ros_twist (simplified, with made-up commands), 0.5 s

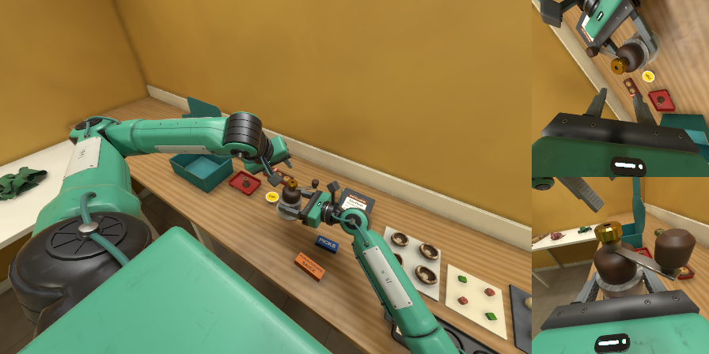R 497 233 178, -2 97 -25, 100 2 0, 73. L 494 274 297, 58 -8 -81, -58 65 -48, 50. Base. Head 37 44. Camera 121 47 688, 57 43 -70, 59 -80 0

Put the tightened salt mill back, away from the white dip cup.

right_twist: {linear: {x: 0.000, y: 0.004, z: -0.001}, angular: {x: 0.00, y: 0.00, z: 0.00}}
right_gripper: {position: 0.065}
left_twist: {linear: {x: -0.001, y: 0.003, z: 0.000}, angular: {x: 0.00, y: 0.00, z: 0.00}}
left_gripper: {position: 0.050}
cmd_vel: {linear: {x: 0.082, y: 0.255}, angular: {z: -0.005}}
head: {pan: 0.00, tilt: 0.00}
